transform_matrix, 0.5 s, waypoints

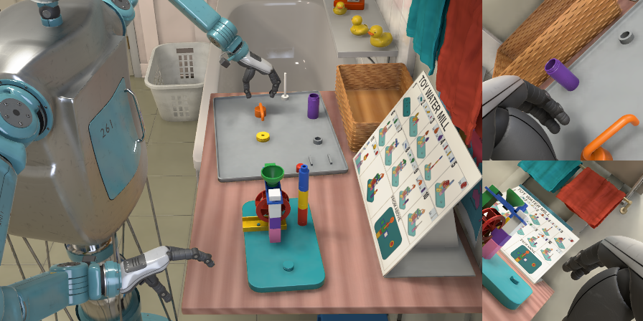R 310 -206 98, 60 30 -74, 66 34 67, 96, tips 15 -12 123, 21 106 124, 4 106 125. L 341 558 83, 0 0 -100, -97 -26 0, 54, tips 15 -12 125, 21 -81 125, 4 -81 126. Base. Camera 578 -925 930, -16 79 -59, 98 18 -4
right matrix: -0.449 0.665 0.597 0.310 0.893 0.336 0.299 -0.206 -0.002 0.667 -0.745 0.098; gripper: 0.096; thumb: 0.015 -0.012 0.123; index: 0.021 0.106 0.124; middle: 0.004 0.106 0.125
left matrix: 0.256 -0.967 -0.002 0.341 -0.967 -0.256 0.000 0.558 0.000 0.002 -1.000 0.083; gripper: 0.054; thumb: 0.015 -0.012 0.125; index: 0.021 -0.081 0.125; middle: 0.004 -0.081 0.126
base: 0.000 0.000 0.000

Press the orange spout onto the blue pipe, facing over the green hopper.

left matrix: 0.256 -0.967 -0.002 0.341 -0.967 -0.256 0.000 0.557 0.000 0.002 -1.000 0.038; gripper: 0.041; thumb: 0.015 -0.019 0.124; index: 0.021 -0.076 0.125; middle: 0.004 -0.076 0.126
